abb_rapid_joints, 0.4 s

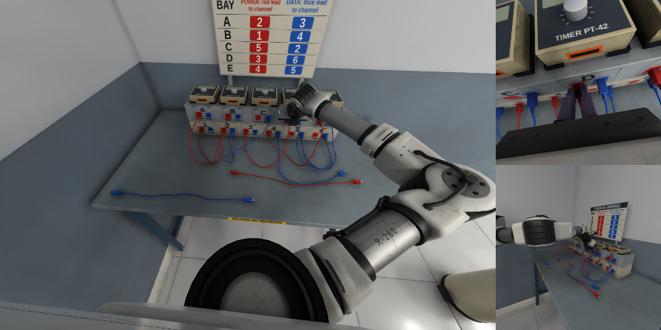R joints 66 99 -89 103 -108 58 45, 868 -118 124, 64 0 -77, 1 -100 1, 12. Torso joints 607. Base. Head 5 50. Camera 247 7 544, 64 6 -76, 9 -100 0
MoveAbsJ [65.8,99.2,-88.8,103.3,-108.0,58.5,44.9], vmax, fine, tool0;
g_MoveTo 12.0;
Set_torso [606.7];
Set_base [0.0,0.0,0.0];
Set_head [5.0,49.9];

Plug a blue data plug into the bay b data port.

MoveAbsJ [66.0,99.5,-88.6,103.5,-107.8,58.8,45.1], vmax, fine, tool0;
g_MoveTo 28.0;
Set_base [-0.1,0.0,0.0];
